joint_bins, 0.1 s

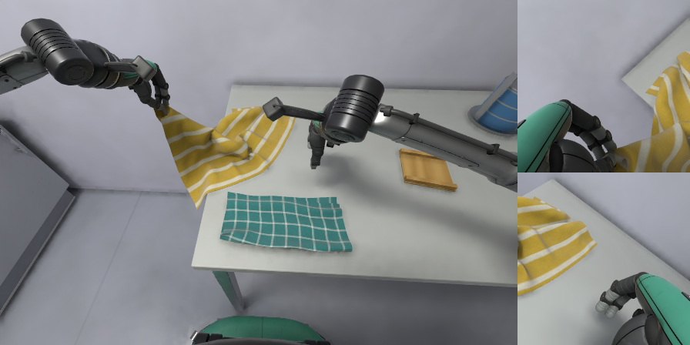R joints 66 43 -68 123 35 -94 76, 472 -97 119, 1 0 -100, 99 -13 1, 43, tips 15 18 124, 24 75 125, 6 76 126, -10 40 66, -22 39 60. L joints 78 70 -73 114 55 -56 43, 559 257 173, 17 -1 -98, -97 14 -17, 0, tips 17 -42 122, 24 -56 125, 6 -54 124, -10 -43 56, -22 -42 51. Torso joints 262. Base. Head 3 46. Camera 125 5 488, 61 4 -79, 5 -100 -1

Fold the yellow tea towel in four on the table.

128 125 127 126 126 125 131 113 128 128 128 128 128 128 128 128 128 128 128 128 128 128 128 128 129 128 127 129 130 125 0 128 128 128 128 128 128 128 128 128 128 128 128 128 128 128 128 128 128 128 128 128
